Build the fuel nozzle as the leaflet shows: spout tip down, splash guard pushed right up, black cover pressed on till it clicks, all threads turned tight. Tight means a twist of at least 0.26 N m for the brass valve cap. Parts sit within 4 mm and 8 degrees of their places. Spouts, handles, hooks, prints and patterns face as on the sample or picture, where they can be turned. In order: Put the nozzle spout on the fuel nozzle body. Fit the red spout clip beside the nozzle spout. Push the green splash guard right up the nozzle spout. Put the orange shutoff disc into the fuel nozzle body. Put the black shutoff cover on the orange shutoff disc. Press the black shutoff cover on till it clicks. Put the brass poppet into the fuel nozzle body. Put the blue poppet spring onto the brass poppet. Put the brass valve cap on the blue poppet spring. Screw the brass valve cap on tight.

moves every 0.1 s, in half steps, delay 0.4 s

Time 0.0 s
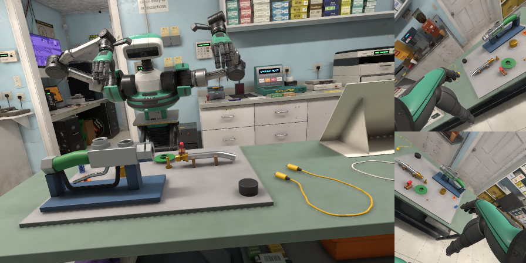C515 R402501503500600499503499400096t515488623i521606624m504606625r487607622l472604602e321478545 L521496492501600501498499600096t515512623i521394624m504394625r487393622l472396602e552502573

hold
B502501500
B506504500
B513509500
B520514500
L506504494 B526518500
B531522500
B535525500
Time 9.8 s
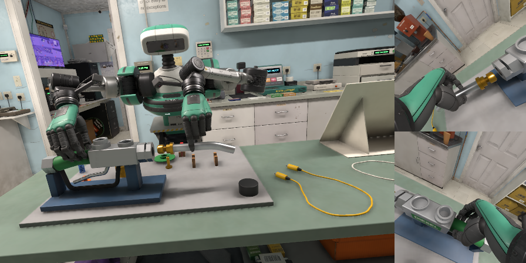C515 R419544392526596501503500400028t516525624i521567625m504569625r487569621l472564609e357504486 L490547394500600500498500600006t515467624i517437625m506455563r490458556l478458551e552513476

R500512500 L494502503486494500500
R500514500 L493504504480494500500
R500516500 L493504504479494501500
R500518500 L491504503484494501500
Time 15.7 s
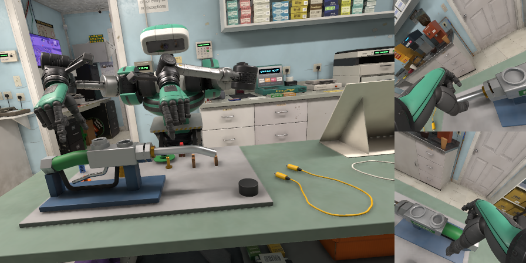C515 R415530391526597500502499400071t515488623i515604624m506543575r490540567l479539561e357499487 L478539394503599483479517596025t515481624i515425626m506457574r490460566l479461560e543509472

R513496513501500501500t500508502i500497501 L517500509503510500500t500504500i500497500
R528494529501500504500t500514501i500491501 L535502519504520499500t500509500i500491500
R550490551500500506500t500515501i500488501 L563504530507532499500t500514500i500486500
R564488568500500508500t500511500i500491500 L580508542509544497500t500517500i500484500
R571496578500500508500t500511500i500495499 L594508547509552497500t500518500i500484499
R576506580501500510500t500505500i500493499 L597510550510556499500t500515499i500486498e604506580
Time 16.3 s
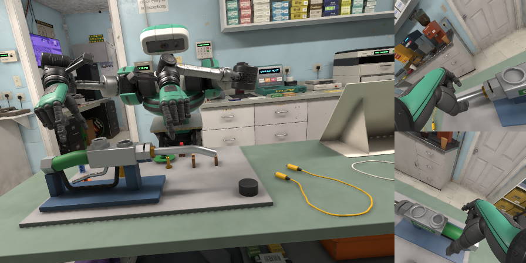C515 R417530393526597500502500400065t515492624i515602625m506543574r490540566l479539560e356499488 L480539395502599484483516597028t515483624i515423626m506457574r490460566l479461560e548510473

R576518580501498510500t500505500i500492500e510486493 L597508550511556497500
R574526578501498510500t500508500m500500499r500501499l500500499e514486489 L596508549511556497500
R573534577501500510500t500501500i500500499m501500500r500501500e521488482 L592508547511552497500i500499500
R571540576501500510500t500504499i500494499e527490476 L584508543510548499500
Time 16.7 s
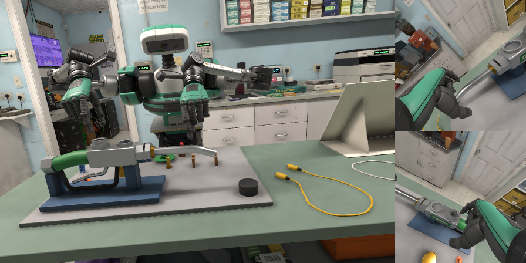C515 R429529406520598500502499400043t515508625i515589626m506543574r490540566l479539560e356497488 L496540404500599489514511598060t515505624i515402625m506457574r490460566l479461560e568513486

R570544574501500510500t500498500i500499500 L563508533507536499500
R570542574500500508500t500498500m499500500l501500500 L542504520504526499500
R570544574500498508500i500503500m499500500 L521502510504514499500
R570544574501498510500i500501500
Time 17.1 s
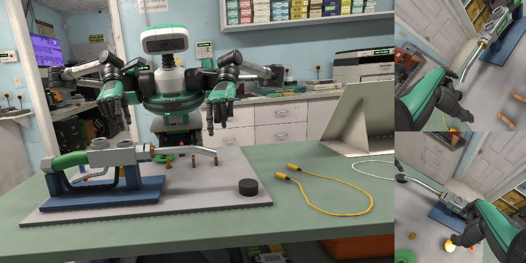C515 R444534422513599500502500400035t515513625i515583625m506543574r490540566l478539559e360494485 L515542414500600497549503587069t515510623i515396624m506457574r490460566l479461560e581513501

R570544574501500510500e574490458
R572542573501500510500
R569540570500500508500
R562536566501500507500
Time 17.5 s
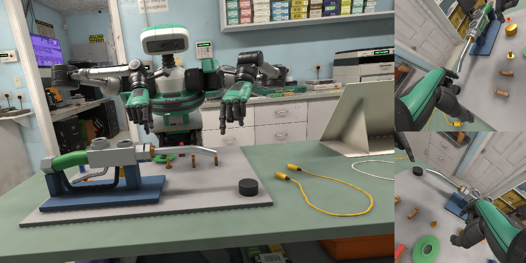C515 R458544437507600499502499400036t515512624i515582625m506543574r490541566l479539559e371494477 L522543418500600500563500578069t515510623i515396624m506457574r490460566l479461560e583513505

R545528551500500506500
R529518533
R515508516
R506502506501500501500
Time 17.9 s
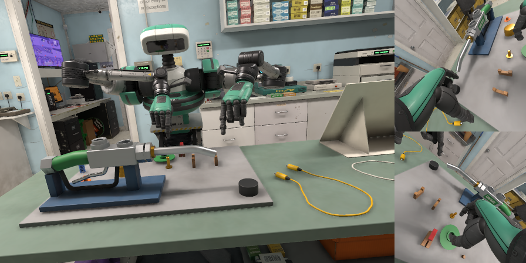C515 R472552452500600499502499400036t515511624i515582625m506543574r490541566l479539559e388493470 L522543418500600500562500578069t515510623i515396624m506457574r490460566l479461560e583513504

R500500500
hold
hold
hold
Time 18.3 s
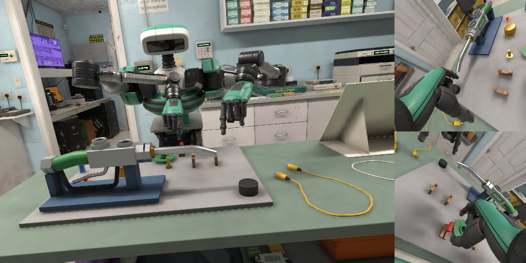C515 R477556458498600499502499400036t515511624i515582625m506543574r490541566l479539559e394494468 L522543418500600500562500578069t515510623i515396624m506457574r490460566l479461560e583513504

hold
hold
hold
hold
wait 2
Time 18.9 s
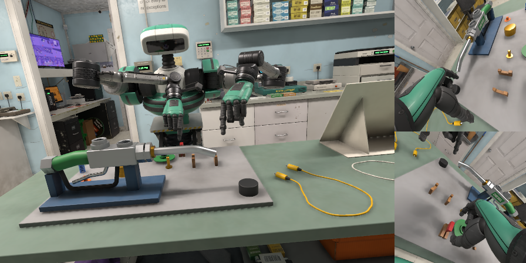C515 R477556458498600500502500400036t515511624i515582625m506543574r490541566l479539559e394494468 L522543418500600500562500578069t515510623i515396624m506457574r490460566l479461560e583513504

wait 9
R500512500500498500500t500501500i500499500
R500526497501498499500t500505500i500495500
R500536497e500512497
R500536497t500505500i500495500
R501532499499498499500t500504500i500495500
R500526500t500504500i500495500
R499514501t500504500i500495500
Rt500504500i500495500
